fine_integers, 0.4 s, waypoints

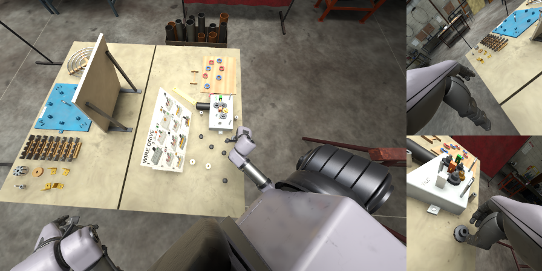R 252 -359 56, 0 0 -100, 50 -87 0, 26, tips 15 26 124, 22 67 125, 5 67 125, -11 40 66, -27 38 59. L 380 393 288, 0 0 -100, -78 -63 0, 96, tips 15 12 123, 26 -105 124, 5 -106 125, -16 -106 122, -40 -102 103. Base. Camera 199 -34 842, 24 -21 -95, -66 -75 0
25153,-35852,5586,-30335,-8143,51,2588,1465,2636,12427,2226,6709,12535,500,6737,12487,-1133,4043,6609,-2709,3778,5920,37967,39346,28752,28325,-13523,-13,9600,1503,1197,12309,2592,-10542,12444,500,-10618,12530,-1612,-10633,12168,-3972,-10202,10318,0,0,0

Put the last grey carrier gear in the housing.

25819,-35361,3421,-30286,-8129,-64,3371,1465,2236,12427,2226,7109,12535,500,7137,12487,-1145,4059,6531,-2732,3773,5930,37983,39353,28733,28301,-13537,-21,9600,1501,1197,12309,2592,-10542,12444,500,-10618,12530,-1612,-10633,12168,-3972,-10202,10319,18,-16,0
